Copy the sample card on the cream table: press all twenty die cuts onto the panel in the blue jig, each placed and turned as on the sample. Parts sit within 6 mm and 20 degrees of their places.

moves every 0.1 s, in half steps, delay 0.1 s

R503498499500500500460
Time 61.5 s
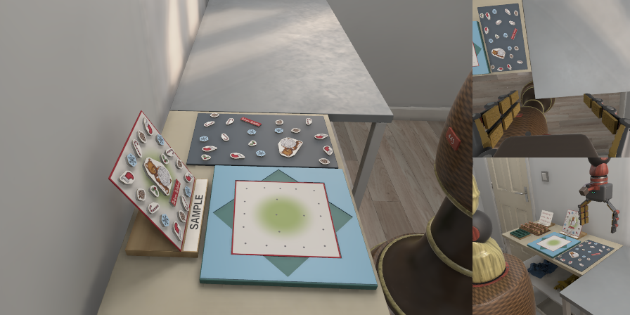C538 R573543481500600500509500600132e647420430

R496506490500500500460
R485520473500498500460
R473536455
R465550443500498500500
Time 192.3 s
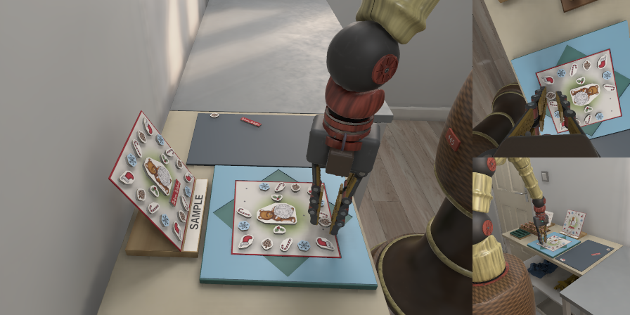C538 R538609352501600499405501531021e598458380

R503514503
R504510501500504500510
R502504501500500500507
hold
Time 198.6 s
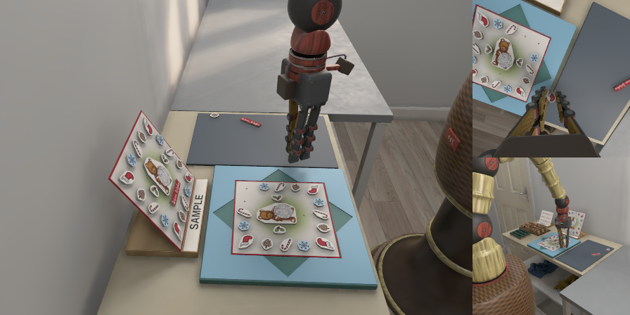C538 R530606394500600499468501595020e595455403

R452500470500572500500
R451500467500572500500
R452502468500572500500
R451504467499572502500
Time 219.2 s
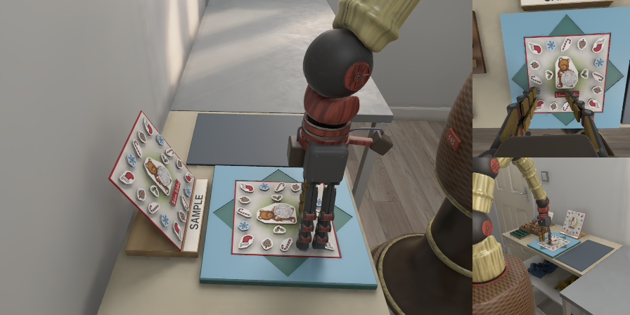C538 R530611351500600497504503600066e594463380

R502474505504500500534
R504456523
R508442544
R510432566
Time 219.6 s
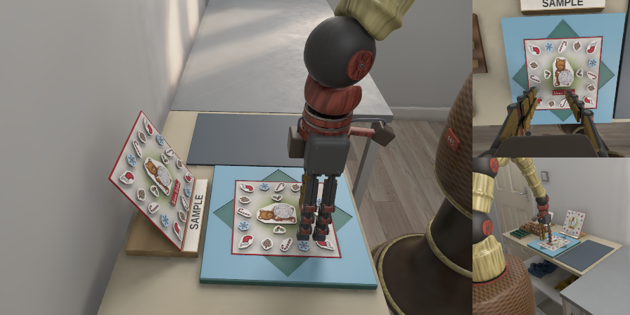C538 R530606354500600499504501600065e595460381

R510428577
R509432581
R509436581
R509442581
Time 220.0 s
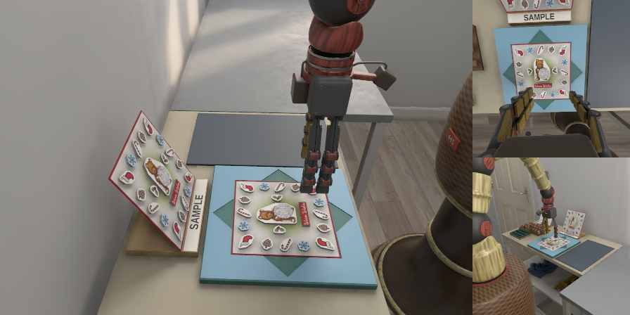C538 R532592369499600498504502600085e602449391

R510448582
R512454582
R511460580
R508472561
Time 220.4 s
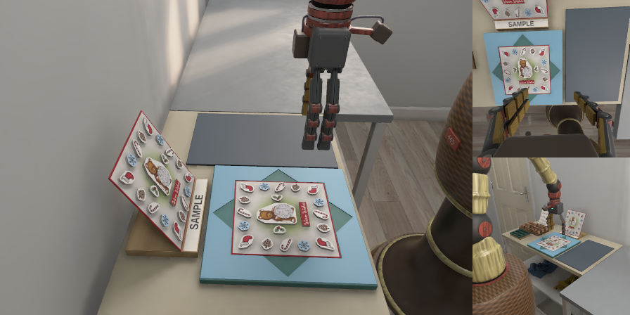C538 R534583386499600498504502600100e608441400

R505484541
R503490520
hold
hold
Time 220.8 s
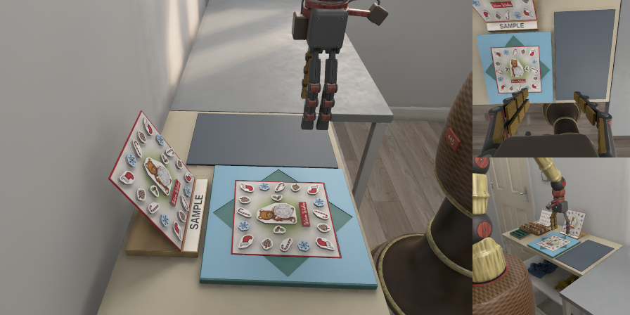C538 R535580393500600498504502600100e611439405

hold
hold
hold
hold
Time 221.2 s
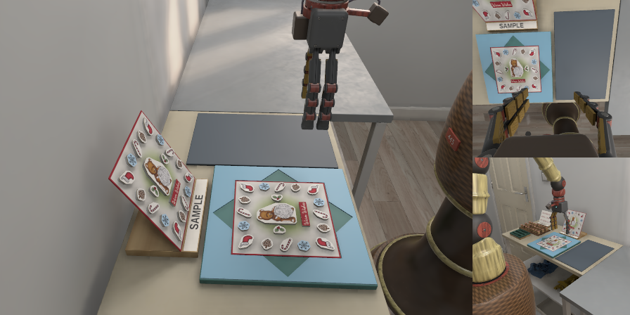C538 R535580393500600499504501600100e611439405

hold
hold
hold
hold
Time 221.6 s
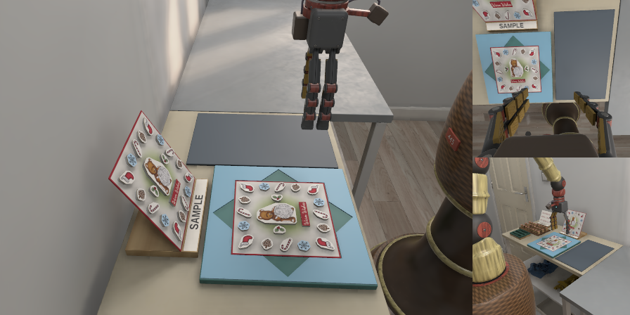C538 R535580393500600499504501600100e611439405

done
